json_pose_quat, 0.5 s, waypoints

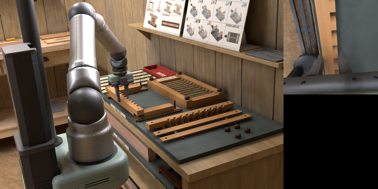R 343 498 63, 0 -1 -100, 100 0 0, 32. Base. Camera -215 -1044 640, 37 87 -33, 91 -42 -8
{"arm": {"position": [0.343, 0.498, 0.063], "rotation": [0.002, 0.707, 0.707, -0.002], "gripper": 0.032}, "base": [0.000, 0.000, 0.000]}

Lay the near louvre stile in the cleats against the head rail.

{"arm": {"position": [0.343, 0.498, 0.051], "rotation": [0.002, 0.708, 0.706, -0.003], "gripper": 0.021}}
